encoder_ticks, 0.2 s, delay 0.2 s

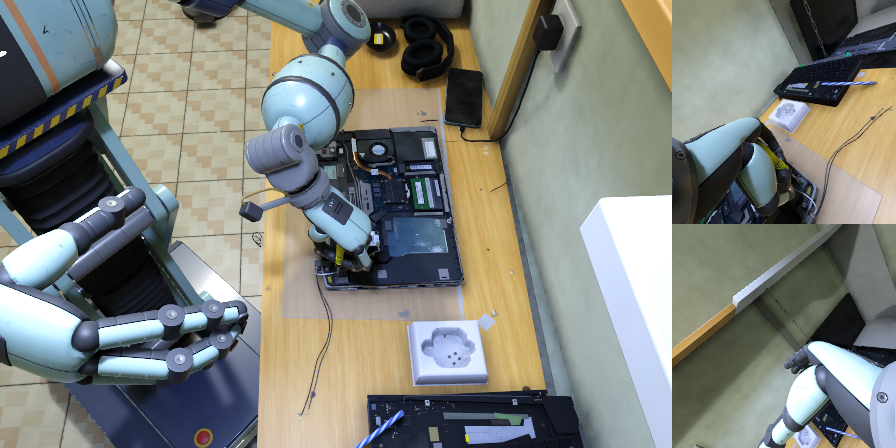R joints 63 36 -30 126 -118 72 -74, 505 -37 492, 7 94 -32, 99 -10 -8, 96, tips 15 -12 123, 21 106 124, 4 106 125, -13 107 122. L joints 30 50 -53 133 17 -96 79, 439 214 76, 0 -1 -100, -95 -30 1, 1, tips 18 -35 106, 19 -56 107, 7 -45 63, -11 -43 55. Torso joints 487. Camera 707 -103 814, -36 41 -84, 74 67 1
2767,2459,1710,3487,705,2865,1207,96,15,-12,123,21,106,124,4,106,125,-13,107,122,2386,2613,1446,3561,2243,956,2942,1,18,-35,106,19,-56,107,7,-45,63,-11,-43,55,487

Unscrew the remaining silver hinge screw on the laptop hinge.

2768,2457,1708,3486,704,2866,1207,96,15,-12,123,21,106,124,4,106,125,-13,107,122,2333,2567,1449,3578,2111,852,3111,0,18,-40,104,20,-51,105,7,-45,63,-11,-43,55,487
